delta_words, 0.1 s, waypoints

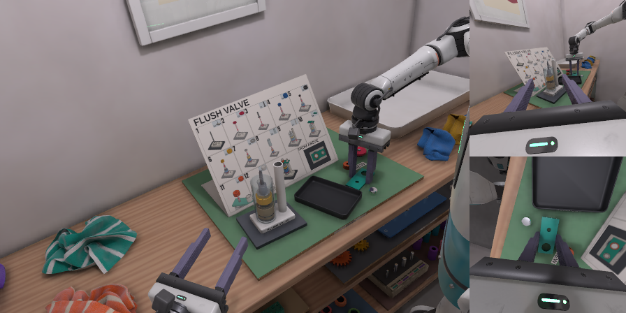R 284 655 799, 0 100 0, -70 0 71, 42. L -101 506 464, 42 0 91, 91 0 -42, 75. Base. Camera 682, -9 55 83, 99 15 0

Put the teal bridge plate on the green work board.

R cw 1 open 11 L down 1 tipaway 0 B500500500
